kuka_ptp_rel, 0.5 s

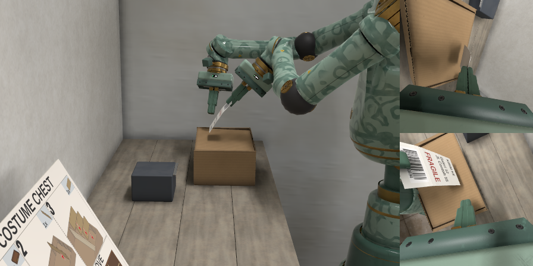R joints 64 22 -55 59 108 -95 -40, 584 -135 951, 1 45 -89, 100 7 5, 0. L joints 50 -8 -65 87 44 -131 33, 502 -58 1000, 66 16 -74, 71 19 68, 0. Torso joints 398. Base. Camera 117 1568 1345, 27 -93 -26, -96 -29 0

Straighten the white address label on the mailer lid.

R: PTP_REL {A1 0.12, A2 -1.76, A3 1.08, A4 -3.86, A5 4.92, A6 -3.87, A7 -4.69}
L: GRIP(0.0)
